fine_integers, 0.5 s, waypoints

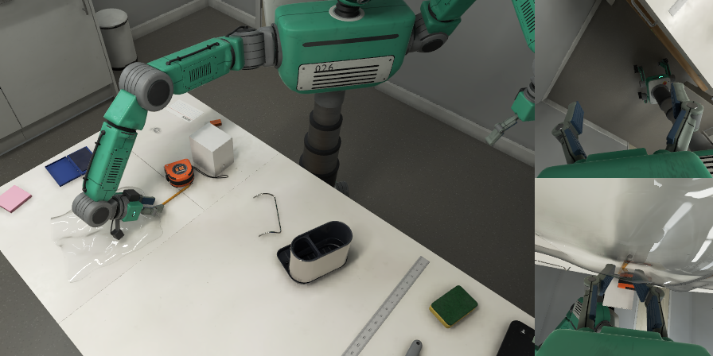R 319 -622 26, -46 62 -63, -80 -60 0, 30. L 503 303 307, 0 0 -100, 0 -100 0, 116. Base. Camera 1159 -462 1039, -65 14 -75, 19 98 1
31923,-62178,2598,-22688,11344,10701,2952,50303,30270,30680,-31413,2,31,11600,0,0,0

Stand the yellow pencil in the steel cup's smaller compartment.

31830,-62110,1164,-22604,11423,10683,49,50276,30305,30681,-31423,0,17,11600,6,6,1
